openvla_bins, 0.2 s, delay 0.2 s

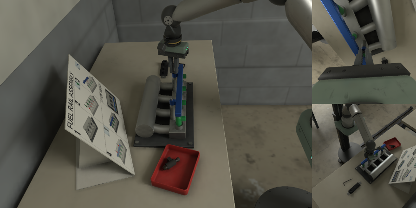R 74 -139 1082, 8 77 63, -91 -21 37, 9. Camera 729, -8 -77 -63

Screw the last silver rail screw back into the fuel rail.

128 128 128 132 165 158 55
